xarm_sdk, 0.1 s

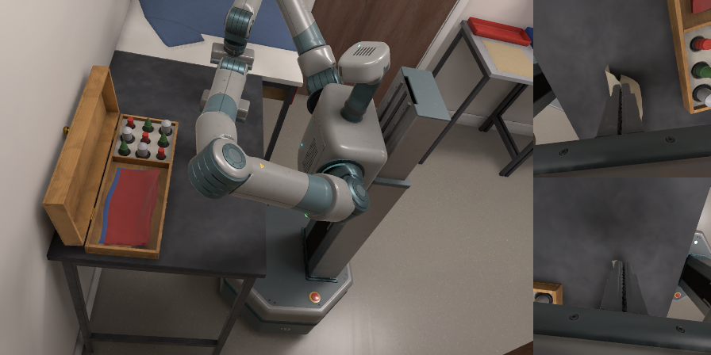R 402 -208 107, -1 0 -100, -100 1 1, 2. L 417 14 101, 0 0 -100, 99 -16 0, 2. Base. Camera 510 915 1054, -19 -62 -76, -97 2 23
right.set_servo_cartesian([401.8, -208.4, 107.5, 179.7, 0.2, -90.4])
right.set_gripper_position(15)
left.set_servo_cartesian([416.8, 13.8, 101.4, 179.9, 0.1, 81.0])
left.set_gripper_position(15)
base.move(0.0, 0.0, 0.0)

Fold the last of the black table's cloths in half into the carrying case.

right.set_servo_cartesian([405.1, -206.7, 138.6, 179.8, -0.2, -90.3])
right.set_gripper_position(11)
left.set_servo_cartesian([413.2, 16.1, 135.7, 180.0, 0.0, 85.0])
left.set_gripper_position(10)
